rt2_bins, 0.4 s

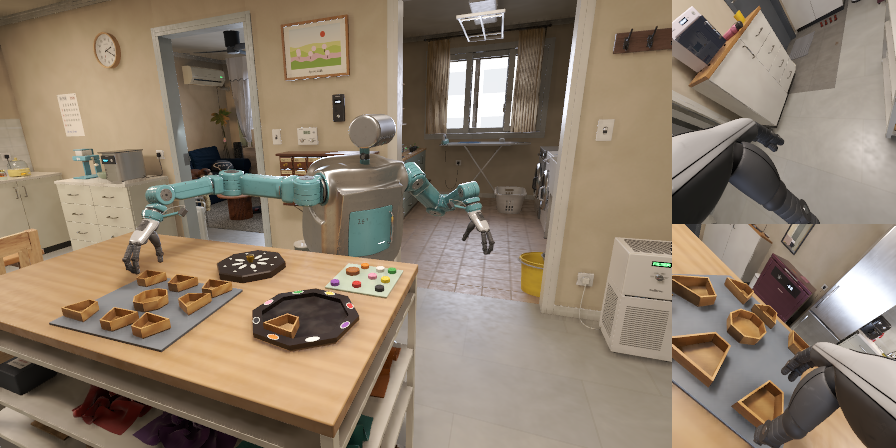R 80 -781 921, 0 0 -100, 63 -77 0, 76, tips 15 1 125, 21 93 125, 4 92 125. L 332 387 815, -19 0 -98, -98 0 19, 96, tips 15 12 123, 21 -106 124, 4 -106 125. Base. Camera 1301 -771 1337, -85 46 -28, 48 87 -4

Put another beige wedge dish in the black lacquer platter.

0 126 126 126 128 128 128 60 128 130 128 128 126 128 128 126 128 128 128 128 128 128 128 0 128 128 128 128 128 128 128 128 128 128 128 128
